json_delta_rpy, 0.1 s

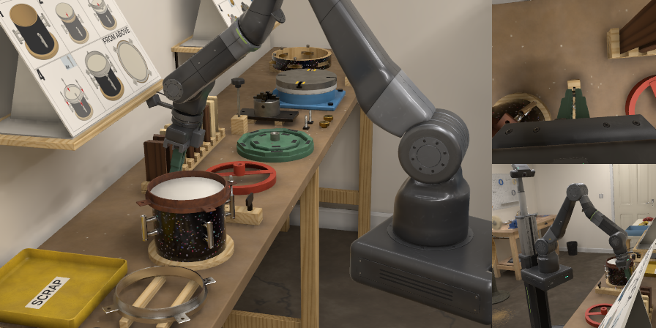R 637 118 949, 24 10 -97, 38 -93 0, 4. Base. Camera -594 1350 1618, 60 -72 -36, -78 -63 -3

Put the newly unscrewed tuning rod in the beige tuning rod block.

{"arm": {"position": {"x": -0.4, "y": -0.4, "z": -3.7}, "grip": 0.00}}
